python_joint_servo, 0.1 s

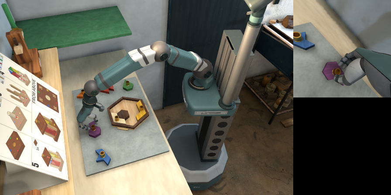R joints -24 48 64 48 0, 663 285 74, -27 -12 -96, 87 39 -29, 30, tips 15 24 124, 24 70 125, 6 70 125. Torso joints 572. Base. Camera 377 1042 1058, 0 -69 -72, -100 1 -1
arm.servo_j([-0.418, 0.834, 1.124, 0.836, 0.002])
arm.gripper.move(0.030)
arm.move_thumb(0.015, 0.024, 0.124)
arm.move_index(0.024, 0.070, 0.125)
arm.move_middle(0.006, 0.070, 0.125)
torso.move(0.572)
base.move(0.000, 0.000, 0.000)

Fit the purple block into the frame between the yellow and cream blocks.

arm.servo_j([-0.416, 0.854, 1.138, 0.802, 0.000])
